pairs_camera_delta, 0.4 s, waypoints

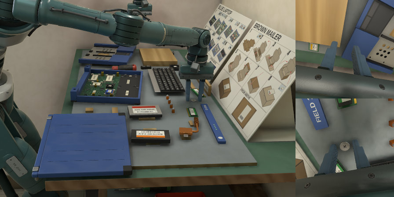R 159 -4 1321, -3 92 38, -100 -2 -4, 31. L -40 -319 1791, -3 93 37, -100 -1 -7, 30. Base. Camera 506, 3 -93 -37

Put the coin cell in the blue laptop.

R: position x=+0 y=+1 z=+1 grip=-22 | L: position x=+0 y=+0 z=+0
